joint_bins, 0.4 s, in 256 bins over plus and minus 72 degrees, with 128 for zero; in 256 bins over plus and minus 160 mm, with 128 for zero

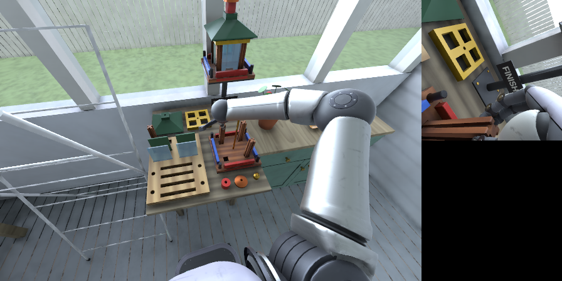R joints 120 40 44 99 -116 -56 70, 578 -201 946, -1 -26 -97, 99 -10 1, 14, tips 12 26 104, 20 53 104, 5 53 105, -8 36 47. Torso joints 773. Base. Head -15 51. Camera 123 -21 1441, 61 -17 -78, -27 -96 0

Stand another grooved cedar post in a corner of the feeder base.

125 127 127 127 126 129 131 1 128 128 128 128 128 128 128 128 128 128 128 128 128 128 128 128 128 128
